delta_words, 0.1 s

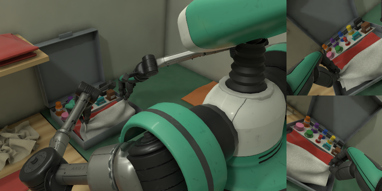R -72 687 993, -9 100 0, -68 -6 73, 0, tips 20 44 123, 26 56 127, 5 47 122, -10 43 56, -22 42 51. L -224 697 855, 3 100 4, 63 2 -77, 0, tips 17 -37 123, 24 -49 125, 6 -45 123, -10 -43 56, -22 -42 51. Base. Camera 789, 0 56 83, 100 0 0

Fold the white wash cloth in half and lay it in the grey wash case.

R left 9 down 12 away 9 tipaway 1 tipleft 1t500527486i493477490m500490494r500500500l501499501 L left 10 down 11 away 11 tipaway 2 tipleft 1t503469485i494519491m499511493r500500500l500500500
